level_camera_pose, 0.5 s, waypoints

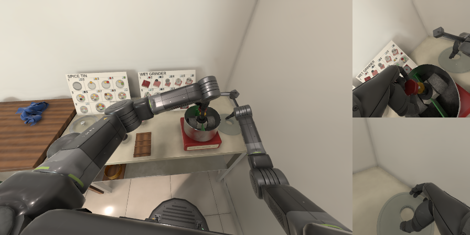R 378 574 545, -19 89 42, 92 1 40, 76, tips 15 1 125, 24 92 126, 6 92 126, -10 40 66, -22 39 60. L 132 425 446, -1 100 0, -9 0 -100, 23, tips 16 -20 107, 17 -72 107, 6 -45 63, -10 -43 56, -22 -42 51. Base. Head 7 47. Camera 661, 0 73 68, 100 0 0
R595644386481589542592501540076t500500500i500500500m500500500r500500500l500500500 L533606362499600500491500400023t500500500i500500500m500500500r500500500l500500500 B500500500 E500500

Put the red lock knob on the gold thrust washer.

R594643386481589542592500540076 L536607363500600500490500401008t501497499i501504499r500501500
